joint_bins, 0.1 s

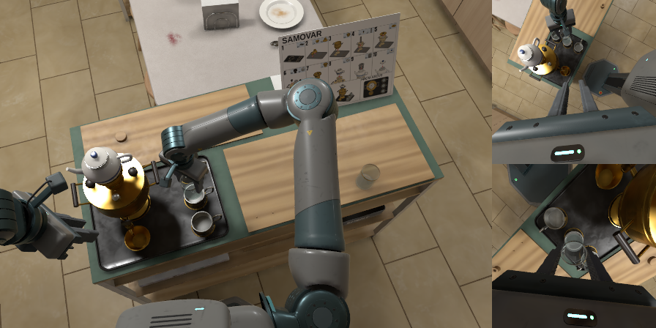R joints 101 23 -113 109 -86 69 -47, 541 -66 147, 0 0 -100, 75 66 0, 56. L joints 133 47 -82 132 -49 86 -144, 355 150 497, 14 -20 -97, -82 -58 0, 26. Torso joints 747. Base. Camera 52 -95 1294, 40 -12 -91, -29 -96 0

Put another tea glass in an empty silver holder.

127 128 127 128 127 127 128 92 128 128 128 128 128 128 128 52 128 128 128 128
